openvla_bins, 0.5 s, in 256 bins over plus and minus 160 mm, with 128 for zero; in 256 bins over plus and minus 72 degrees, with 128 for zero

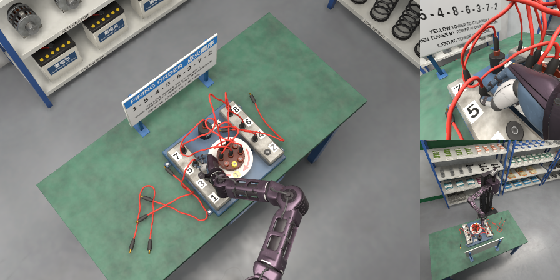R -49 89 1740, -68 8 72, 32 -86 39, 4, tips 13 28 104, 15 51 105, 6 38 52, -9 36 47, -18 35 43. Base. Camera 1744, 1 -38 -93

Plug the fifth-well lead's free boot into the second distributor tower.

139 127 116 128 128 127 20 128 127 128 127 128 127 128 128 128 128 128 128 128 128 128 128 128 128
